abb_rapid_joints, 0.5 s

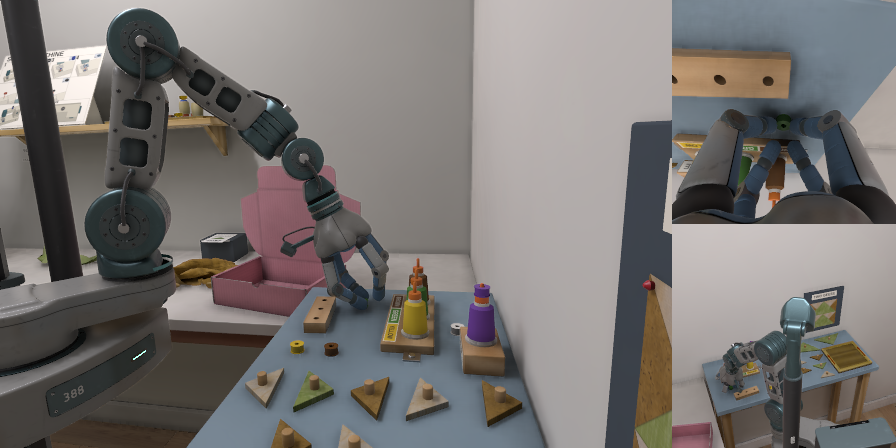R joints -60 22 4 132 10 21 -28, 475 336 26, 40 12 -91, 42 86 29, 26, tips 0 -26 157, 23 0 156, 0 20 155, -19 0 155. Torso joints 522. Base. Camera 715 -367 301, -38 90 -20, 92 38 -5
MoveAbsJ [-59.8,21.9,4.0,131.7,9.5,21.0,-28.3], vmax, fine, tool0;
g_MoveTo 26.3;
Set_thumb [0.0,-25.6,156.6];
Set_index [23.4,0.0,156.3];
Set_middle [0.0,19.7,154.5];
Set_ring [-19.2,0.0,154.7];
Set_torso [522.3];
Set_base [0.0,0.0,0.0];

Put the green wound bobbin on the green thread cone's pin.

MoveAbsJ [-55.1,23.9,-0.6,118.8,7.7,37.6,-35.8], vmax, fine, tool0;
g_MoveTo 25.9;
Set_thumb [0.0,-23.7,155.7];
Set_index [20.7,0.0,155.4];
Set_middle [0.0,21.6,155.5];
Set_ring [-20.6,0.0,155.6];
